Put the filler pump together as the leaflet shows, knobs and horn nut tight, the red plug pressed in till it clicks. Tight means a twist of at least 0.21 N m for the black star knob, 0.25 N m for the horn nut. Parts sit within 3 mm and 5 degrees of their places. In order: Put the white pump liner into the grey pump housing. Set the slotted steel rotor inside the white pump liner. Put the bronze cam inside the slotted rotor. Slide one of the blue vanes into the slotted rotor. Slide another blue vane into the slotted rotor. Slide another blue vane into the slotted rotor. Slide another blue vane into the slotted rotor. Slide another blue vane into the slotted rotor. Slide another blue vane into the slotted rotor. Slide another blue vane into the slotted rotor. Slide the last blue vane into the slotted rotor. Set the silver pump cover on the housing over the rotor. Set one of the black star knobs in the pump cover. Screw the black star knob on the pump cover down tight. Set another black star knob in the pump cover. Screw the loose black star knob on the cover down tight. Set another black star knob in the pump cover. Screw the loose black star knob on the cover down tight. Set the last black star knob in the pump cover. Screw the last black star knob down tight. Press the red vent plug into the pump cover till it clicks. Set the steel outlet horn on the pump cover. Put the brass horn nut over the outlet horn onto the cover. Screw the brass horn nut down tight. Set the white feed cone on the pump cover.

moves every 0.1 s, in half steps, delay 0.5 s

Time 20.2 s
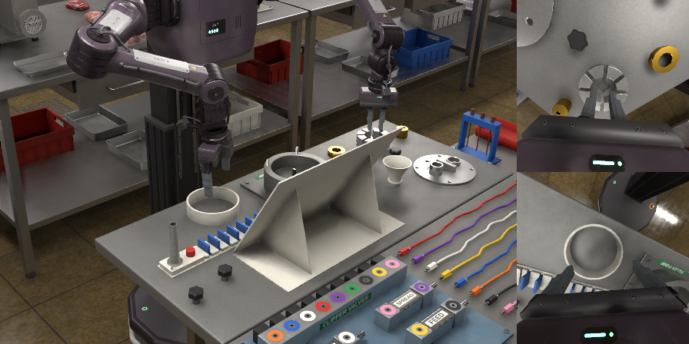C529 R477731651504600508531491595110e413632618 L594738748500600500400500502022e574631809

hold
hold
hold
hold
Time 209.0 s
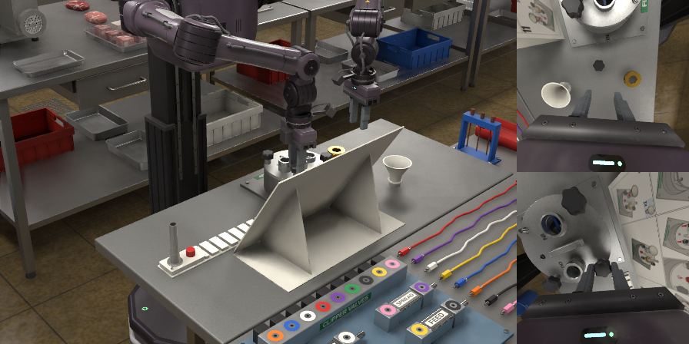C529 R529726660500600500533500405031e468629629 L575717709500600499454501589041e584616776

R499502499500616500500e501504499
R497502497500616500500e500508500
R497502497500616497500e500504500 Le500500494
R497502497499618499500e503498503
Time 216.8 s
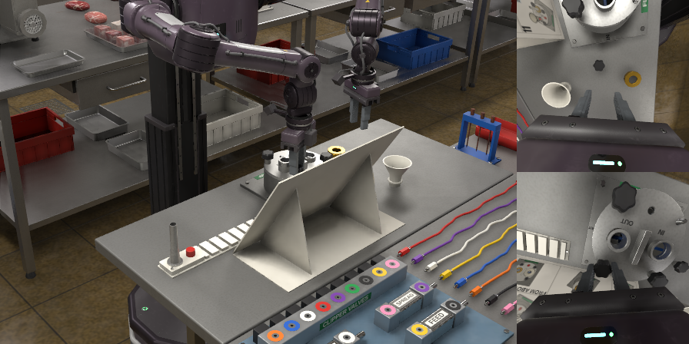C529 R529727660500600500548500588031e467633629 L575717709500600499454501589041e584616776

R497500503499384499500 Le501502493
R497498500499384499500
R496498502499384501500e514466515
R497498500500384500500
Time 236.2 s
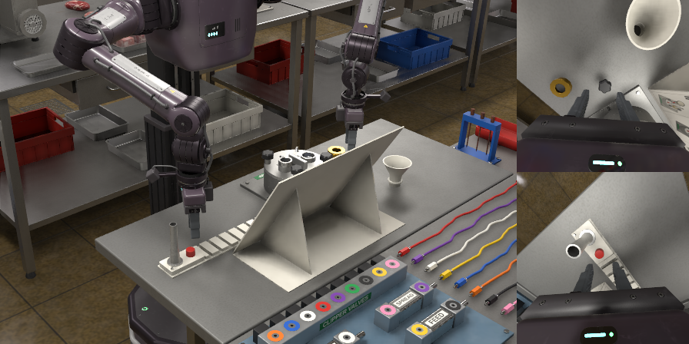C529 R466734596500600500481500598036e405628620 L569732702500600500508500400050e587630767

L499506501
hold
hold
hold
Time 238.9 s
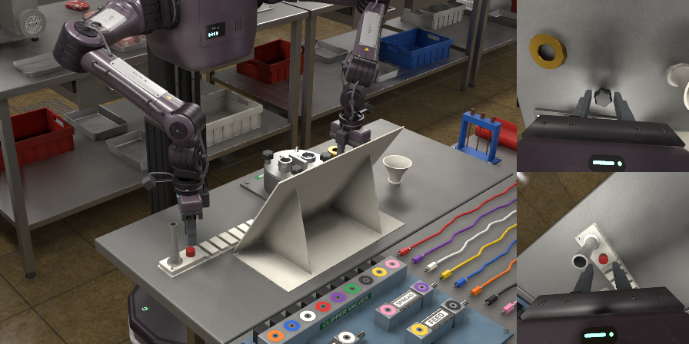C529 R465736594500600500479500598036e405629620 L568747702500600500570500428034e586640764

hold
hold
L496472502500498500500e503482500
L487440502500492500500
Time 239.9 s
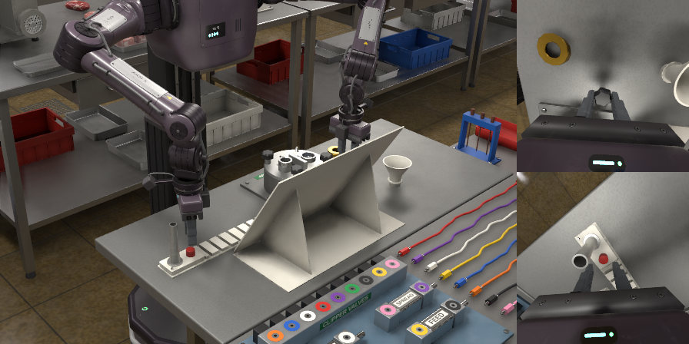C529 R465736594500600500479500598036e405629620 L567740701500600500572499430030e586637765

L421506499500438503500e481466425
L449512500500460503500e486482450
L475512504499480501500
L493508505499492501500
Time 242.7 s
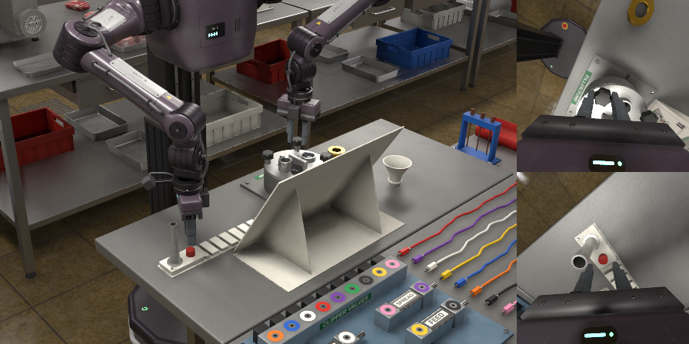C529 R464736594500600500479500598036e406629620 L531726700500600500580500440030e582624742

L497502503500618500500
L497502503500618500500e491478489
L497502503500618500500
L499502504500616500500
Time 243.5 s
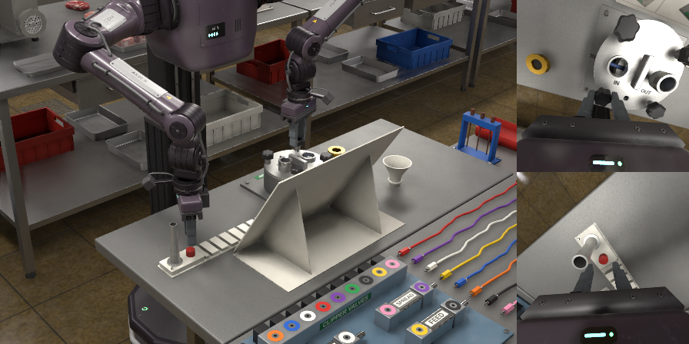C529 R464737594500600500479500598036e405629620 L531727699500600500433500426030e579616738

L499504504500618500500e497500495
L499504504501616499500e501508496
L500504503500616500500
L500504503500616500500e500504497
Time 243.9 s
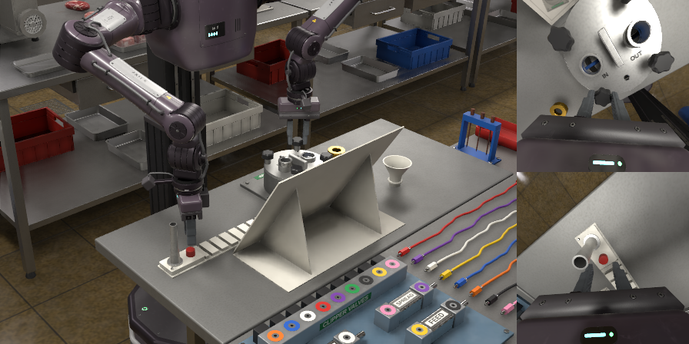C529 R464736594500600500479500598036e405629620 L531727699500600500400500505030e578614737

L500504503499616499500e498506496
L500504503500616500500
L500504503500608500500
L500502503499568499500
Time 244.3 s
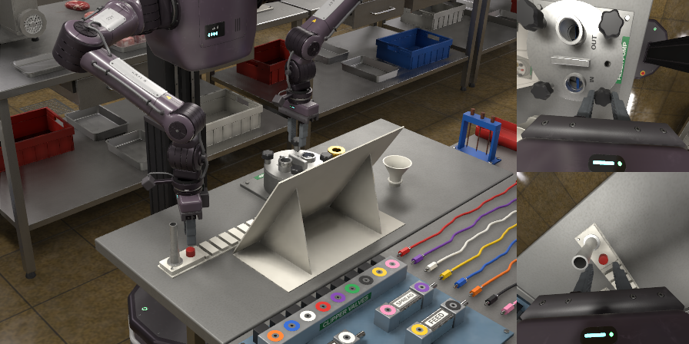C529 R464736594500600500479500598036e406629620 L531727699500600500441500581030e578614737

hold
L500502503500504500500
hold
hold
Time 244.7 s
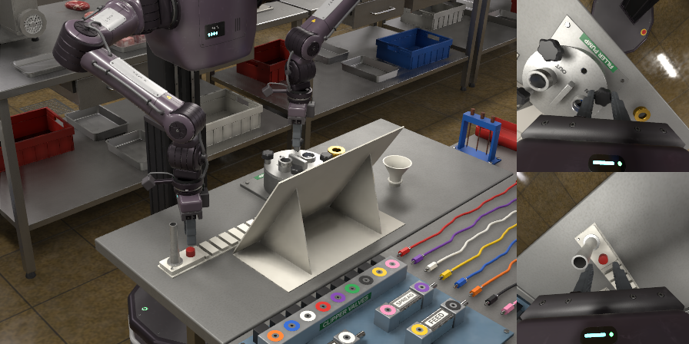C529 R464736594500600500479500598036e406629620 L531727700500600500525500597030e578613737

L500504503500500500510
L500504503500492500509
L500504503500452500500
L500504503500408500500
L501500501499388501500
L500498503497384500500e508522509
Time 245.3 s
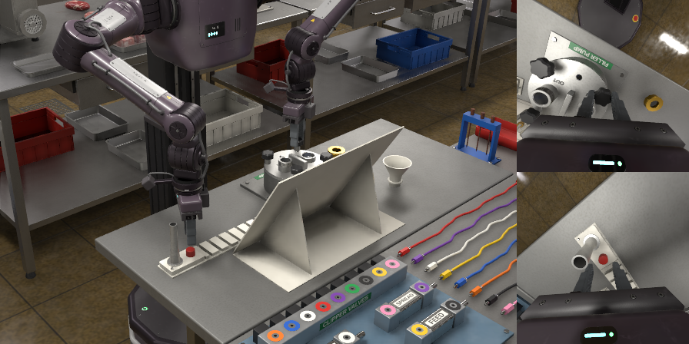C529 R464736594500600500479500598036e406629620 L531727700500600500543500590030e577611736

L499498504499384499500
L497498503500386500500
L500500503500386500500
L501500501500384500500e508520509
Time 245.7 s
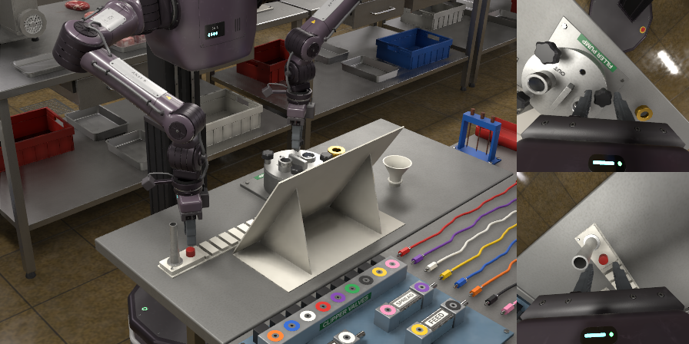C529 R464737594500600500479500598036e406629620 L531727700500600500508500600039e578614737

L500500503499384501500
L500498503500386500500
L500498503500386500500e505516507
L500500503499384499500
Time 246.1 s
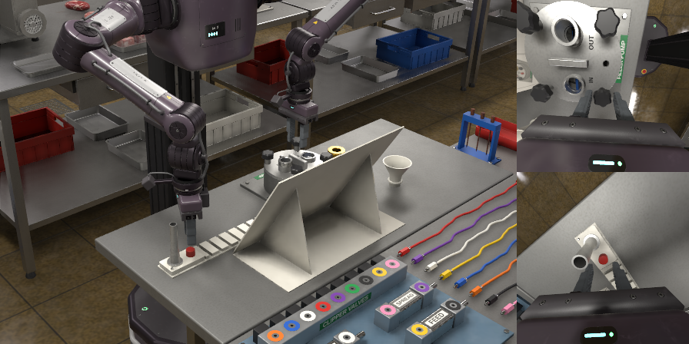C529 R464736594500600500479500598036e405629620 L531727700500600500421500561039e581621740

L499500504499384499500
L499500501499386501500
Re506500500 L500500503500386500500e503516505
L502500504500384500500
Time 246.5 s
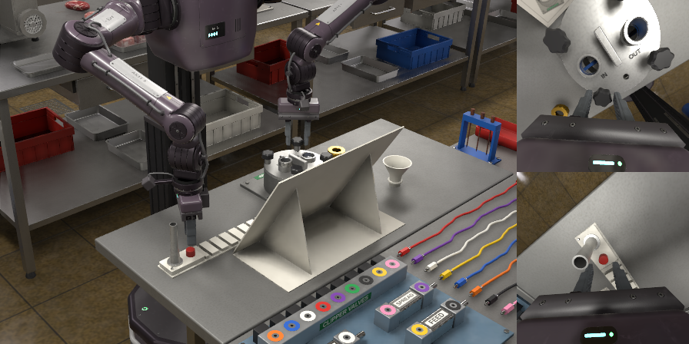C529 R464736594500600500479500598036e405629620 L531727700500600500401500488039e582625741

L500498503500384500500e500506500
Re506504500 L499498501500386500500e498490493
L499500501500386500500
L500500503499384501500e502510507
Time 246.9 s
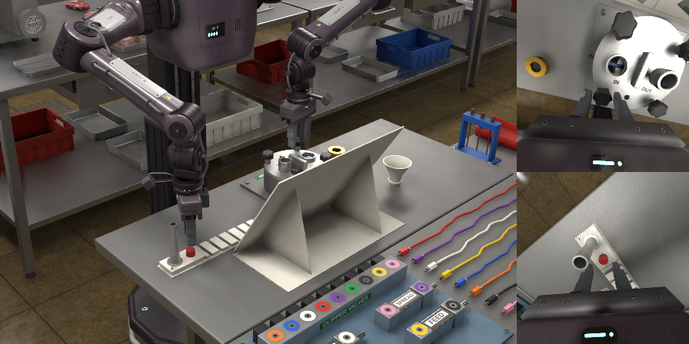C529 R464736594500600500479500598036e405629620 L531727699500600500457500410039e583630744

L500498503499384501500e500494500
L502500504500384500500e500494494
L500500503500386500500
L497498503500394500461
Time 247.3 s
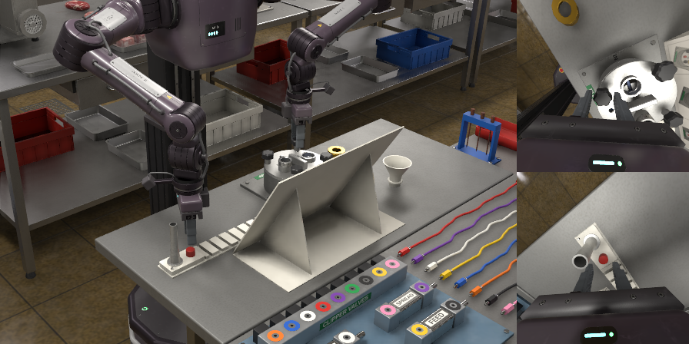C529 R465736594500600500479500598036e406629620 L531727700500600500532500405039e583630743

L500500503500434500500e501506501
L500500503500484500500
L500498503500544500500
L500498503500594500500
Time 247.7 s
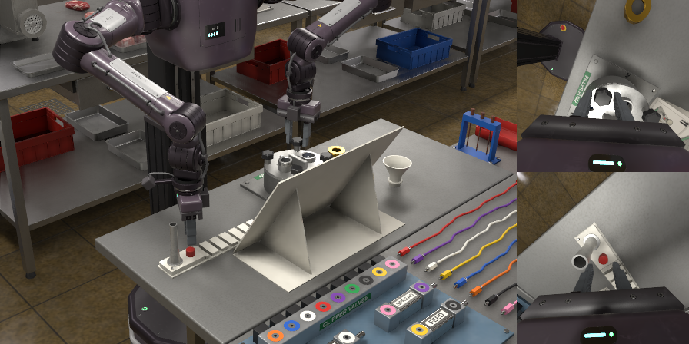C529 R464736594500600500479500598036e405629620 L531727700500600500594500465039e583630744

L500500503500612500500e498484493
L500500503500614500500
L500500503500616500500e497478492
L500500503500616500500
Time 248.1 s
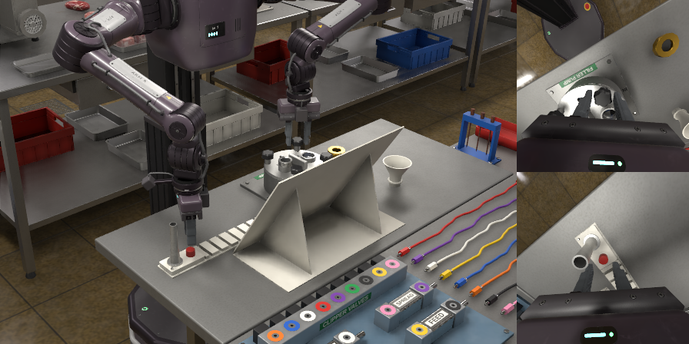C529 R464736594500600500479500598036e405629620 L531727700500600500600500509031e583632744

L500500503500614500500
L500500503500614500500e494480489
L500500503500616500500
L500500503500616500500
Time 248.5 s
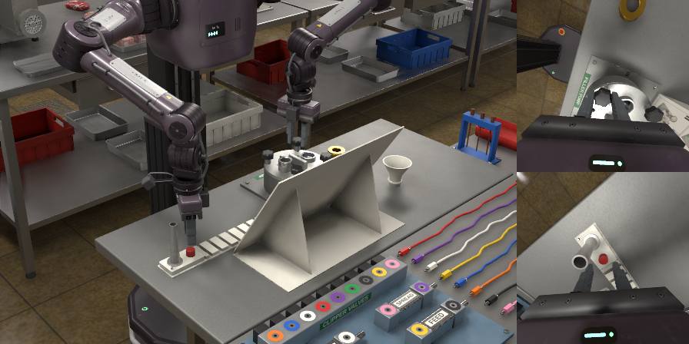C529 R464736594500600500479500598036e405629620 L531727700500600500580500440030e583629743

L500500503500616500500e491478486
L500500503500616500500
L500500503500614500500
L500500503499614499500
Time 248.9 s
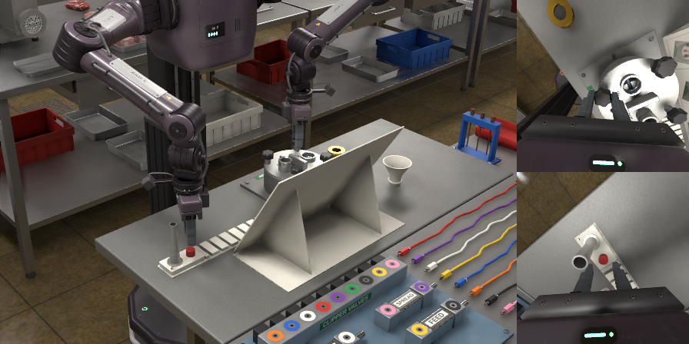C529 R464736594500600500479500598036e405629620 L531727700500600500504500400030e582624741

L500500503499616499500e488474487
L500500503501616499500
L500500503501614499500e497498492
L500500503499614499500
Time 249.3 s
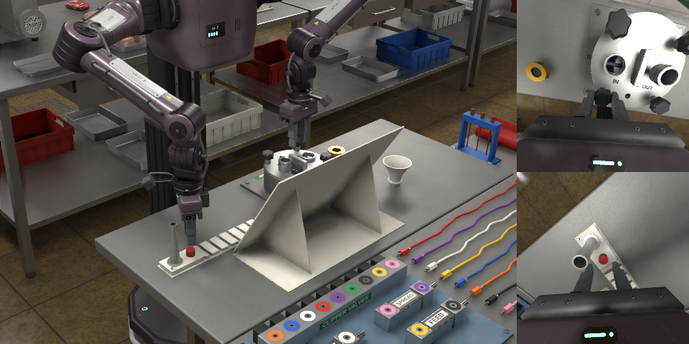C529 R464736594500600500479500598036e405629620 L531727700500600500425500434030e580619739

L500500503499616499500e497498495
L500500503499616499500e499504499
L500500503499616499500
L500500503499616499500e501508501
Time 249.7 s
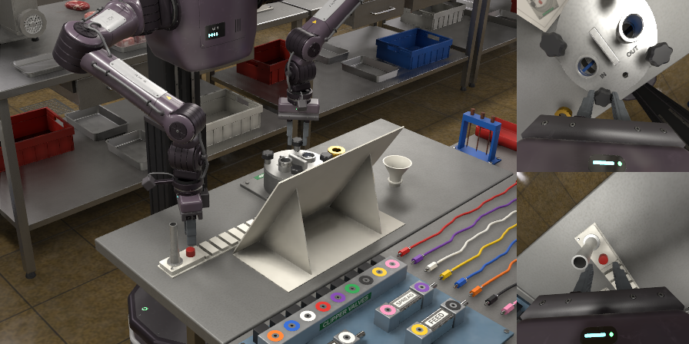C529 R464736594500600500479500598036e405629620 L531727700500600500404500528030e579615737

L500500503499614499500
L500500503499606499500
L500500503499566499500
L500500503500522500500
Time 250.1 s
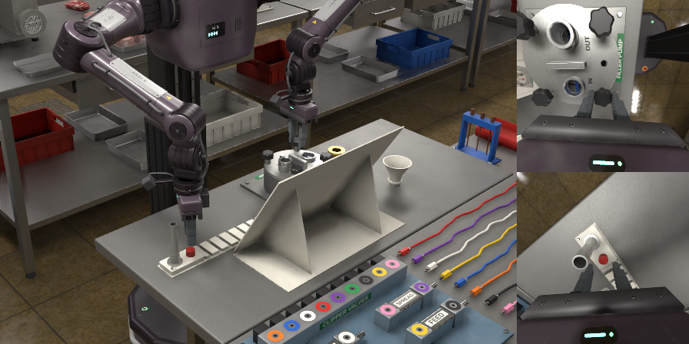C529 R464737594500600500479500598036e405629620 L531727700500600500451500587030e578614737

L500498503500504500500
hold
L500498503499500499510
L500498503499500499509
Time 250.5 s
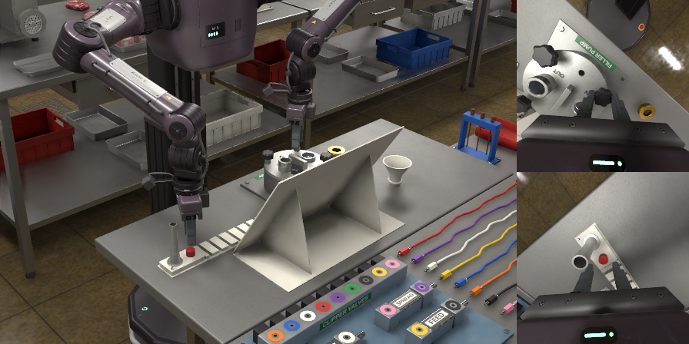C529 R464736594500600500479500598036e405629620 L531727700500600500539500592030e578613736

L500498503500492500500
L500500503500452500500
L500500503500408500500
L500498503499388501500
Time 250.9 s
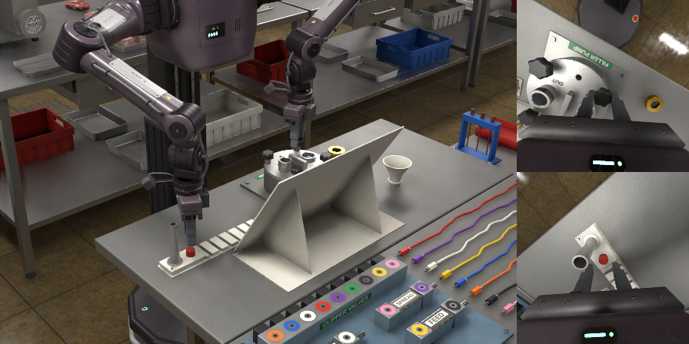C529 R464736594500600500479500598036e405629620 L531727700500600500543500590030e578613736

L500498503497384500500
L499500504500384500500e504522504
L497500503500386500500
L499498501500386500500
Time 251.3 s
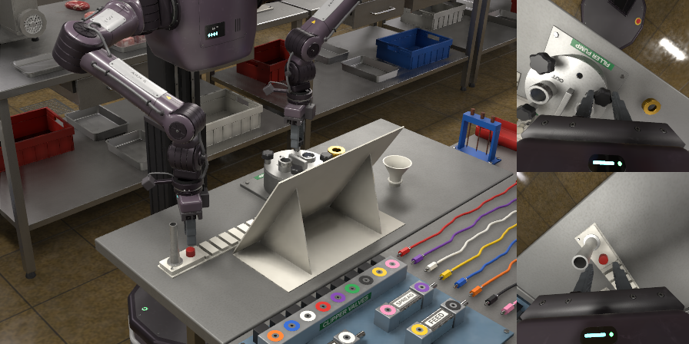C529 R464736594500600500479500598036e405629620 L531728700500600500529500596039e578614737

L500500503500384500500
L503500503499384499500e505518507
L500500503499384499500
L499500504499386501500
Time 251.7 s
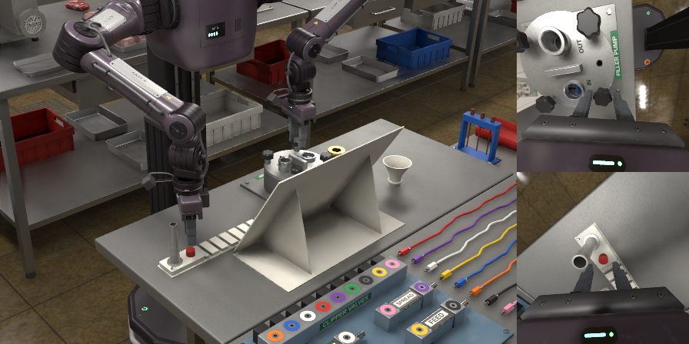C529 R464736594500600500479500598036e405629620 L531727700500600500445500583039e580619739

L500498503499386501500
L500498503500384500500e502518504
L500500503500384500500
L499500501500386500500
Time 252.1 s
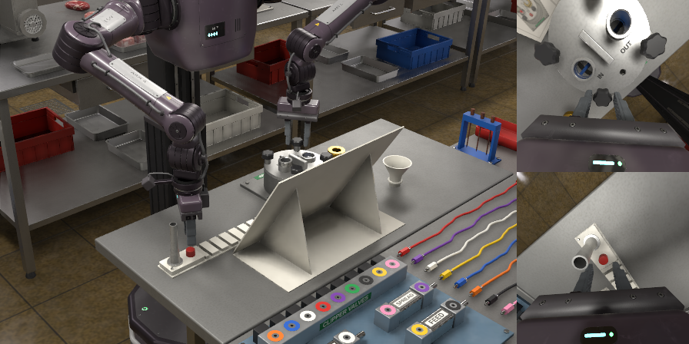C529 R464736594500600500479500598036e405629620 L532727700501600500400501499039e582625741

L500500503500386500500e501510501
Re503504500 L500500503499384499500e498488496
L500498503500384500500
L499498501500386500500
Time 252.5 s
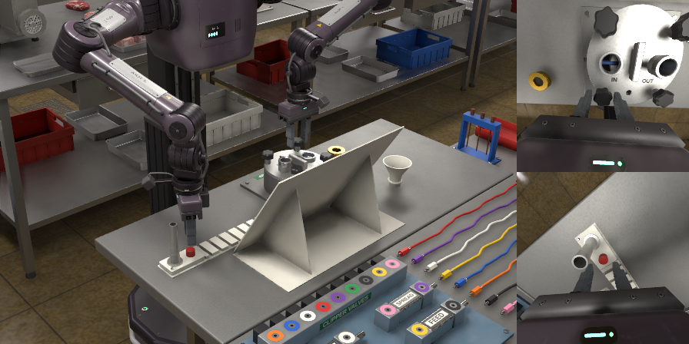C529 R464736594500600500479500598036e405629620 L531727700500600500438500422039e583630744

L500500503500386500500
L500500503499384501500e500488497
L499500504499384501500
L500498503500386500500e498488493
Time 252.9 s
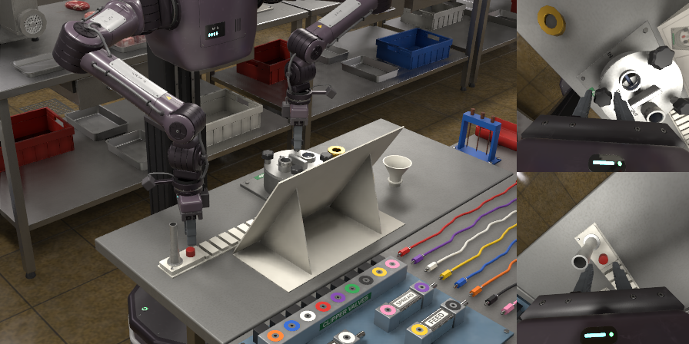C529 R464736594500600500479500598036e405629620 L531727700500600500522500402039e583631744

L500498503500392500461e498488493
L500498503500434500500
L500500503500486500500
L500500503500544500500
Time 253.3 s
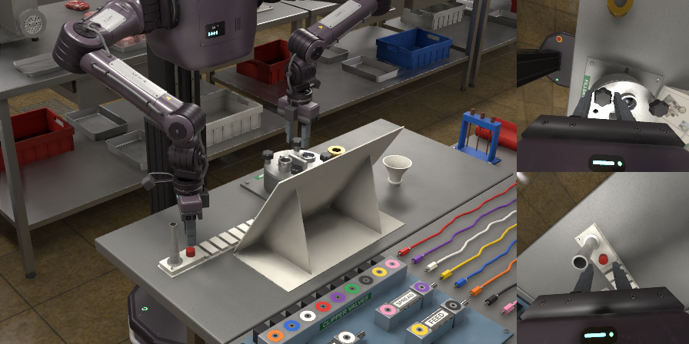C529 R464737594500600500479500598036e405630620 L531728700500600500584500446039e583632744

L500500503500592500500e497484492
L500500503500612500500
L500500503500616500500e495476490
L500500503500616500500
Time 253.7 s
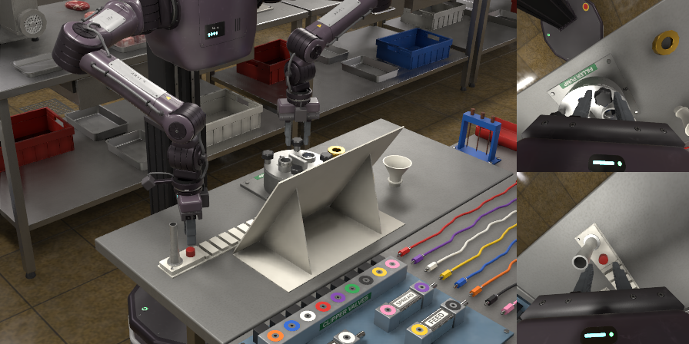C529 R464736594500600500479500598036e405630620 L531727700500600500599500515039e583630743

L500500503500616500500
L500500503500614500500
L500500503500614500500e491478486
L500500503500616500500
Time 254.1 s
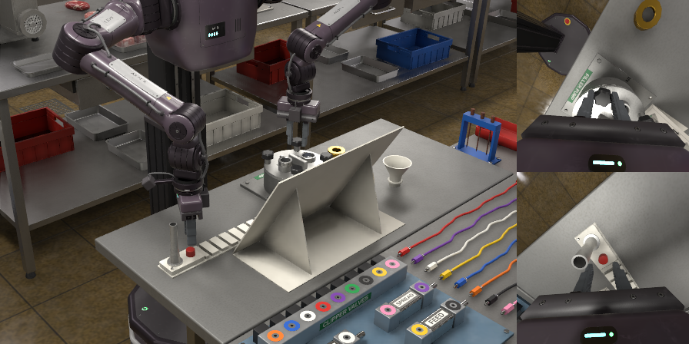C529 R464736594500600500479500598036e405630620 L531728700500600500586500449030e582626742

L500500503500616500500
L500500503500616500500e489476485
L500500503500616500500
L500500503500616497500
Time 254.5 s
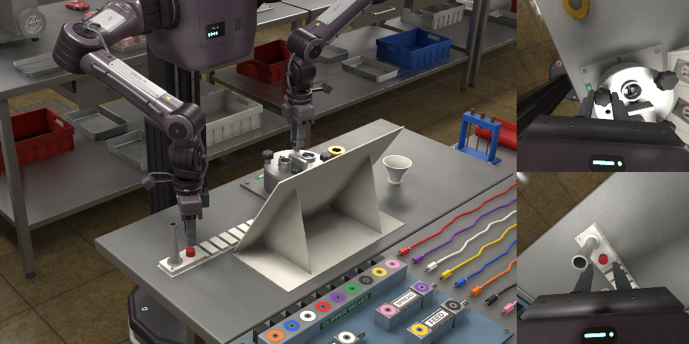C529 R464736594500600500479500598036e405630620 L531728700500600500515500401030e581622740

L500500503499614499500e496492496
Re510496498 L500500503500614500500e499500499
L499500501501616499500e498500493
L499500501499616499500e501506499
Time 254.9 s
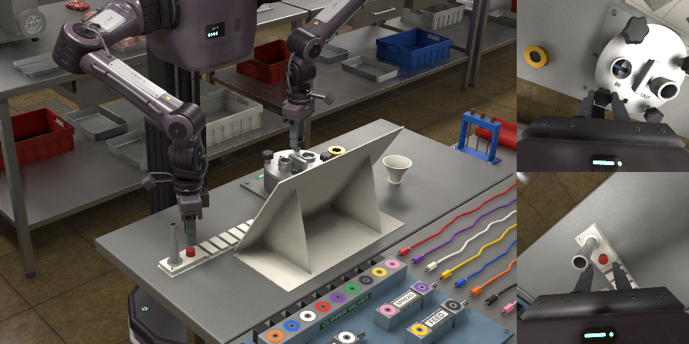C529 R464736594500600500479500598036e405630620 L531728700500600500441500419030e580618739

L499500501499614499500
L499500501499616499500e498502496
L499500501499616499500e501504501
L499500501499616499500
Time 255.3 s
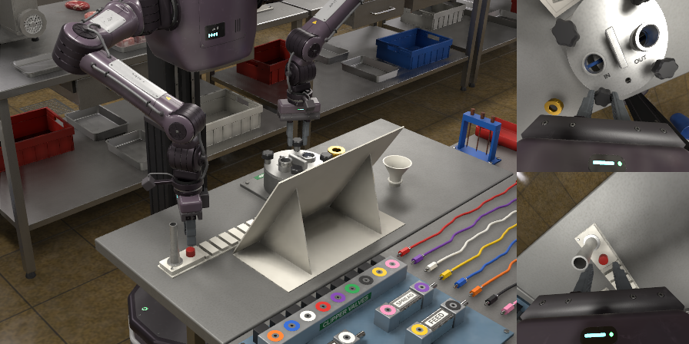C529 R464737594500600500479500598036e405630620 L531728700500600500400500494030e579615737

L499500501499616499500e501502501
L499500501499614499500
L499500501499606499500
L499500501499566499500
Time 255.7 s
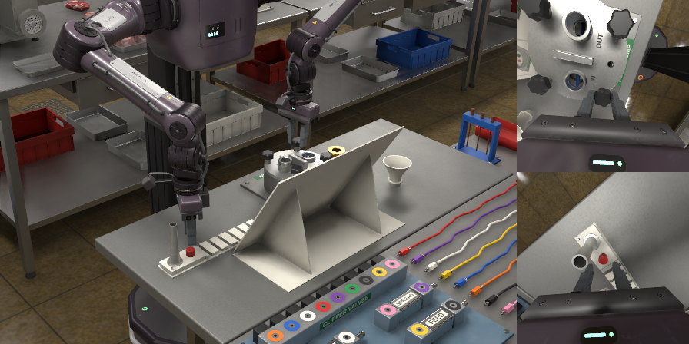C529 R464736594500600500479500598036e405629620 L531728700500600500433500574030e579615737

L500498503499522499500
hold
hold
L499498501500500500510
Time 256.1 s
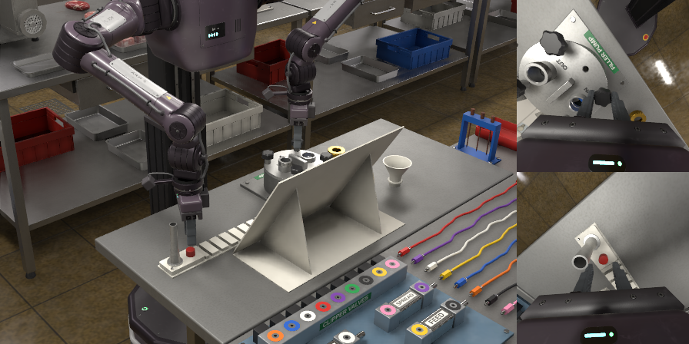C529 R464736594500600500479500598036e405629620 L531728700500600500515500599030e578615737

L499498501500494500509
L499498501499452499500
L499498501499406499500
L500500506500388500500
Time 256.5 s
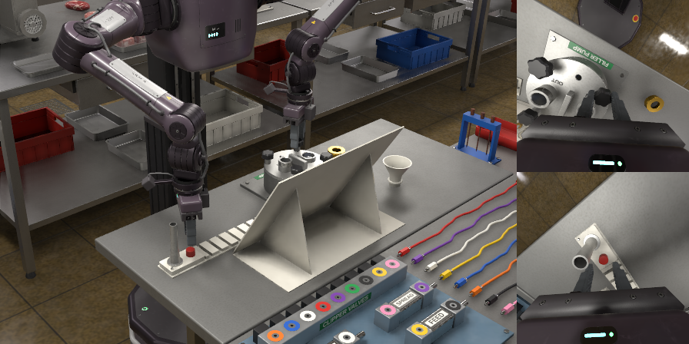C529 R464736594500600500479500598036e405629620 L531728700500600500543500590030e578613736

L502500504499386501500
L500500503499384501500e508522509
L500500503500384500500
L500500503500386500500
